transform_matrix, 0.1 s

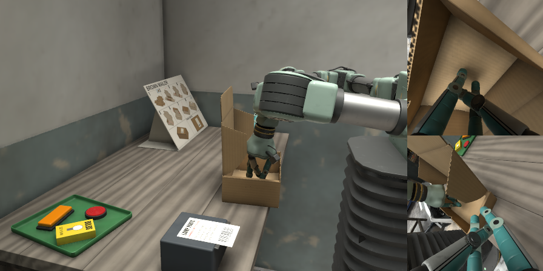R 501 -210 984, 34 71 -61, 1 -66 -75, 28, tips 0 34 130, 13 12 155, -12 6 155. L 489 1 859, 17 -1 -99, 45 89 7, 35, tips 0 -34 129, 21 -16 157, -15 -8 156. Base. Camera 381 945 1286, 26 -92 -29, -96 -27 0
right matrix: 0.941 0.009 0.339 0.501 -0.251 -0.656 0.712 -0.210 0.229 -0.755 -0.615 0.984; gripper: 0.028; thumb: 0.000 0.034 0.130; index: 0.013 0.012 0.155; middle: -0.012 0.006 0.155
left matrix: -0.875 0.454 0.167 0.489 0.459 0.888 -0.009 0.001 -0.153 0.069 -0.986 0.859; gripper: 0.035; thumb: 0.000 -0.034 0.129; index: 0.021 -0.016 0.157; middle: -0.015 -0.008 0.156
base: 0.000 0.000 0.000

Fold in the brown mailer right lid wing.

right matrix: 0.941 0.009 0.339 0.501 -0.250 -0.656 0.712 -0.210 0.229 -0.755 -0.615 0.984; thumb: 0.000 0.033 0.130; index: 0.013 0.013 0.155; middle: -0.017 0.009 0.156
left matrix: -0.738 0.560 0.375 0.511 0.632 0.769 0.094 0.013 -0.236 0.307 -0.922 0.858; gripper: 0.033; index: 0.017 -0.015 0.157; middle: -0.016 -0.008 0.155
